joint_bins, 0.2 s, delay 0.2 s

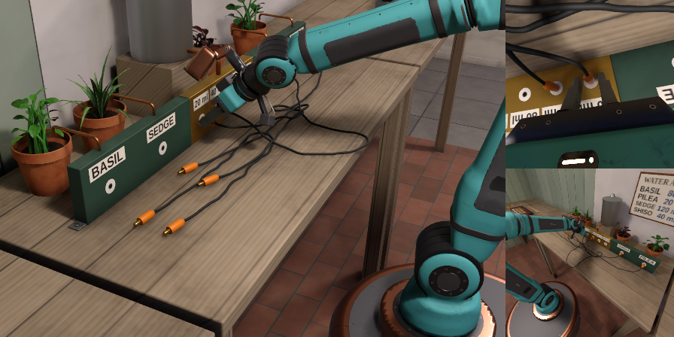R joints -11 -16 129 -20 24 26, 611 78 54, 71 0 -71, 0 100 0, 30. Camera -23 1138 627, 39 -78 -49, -89 -45 1

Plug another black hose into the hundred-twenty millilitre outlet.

128 125 128 131 130 125 68
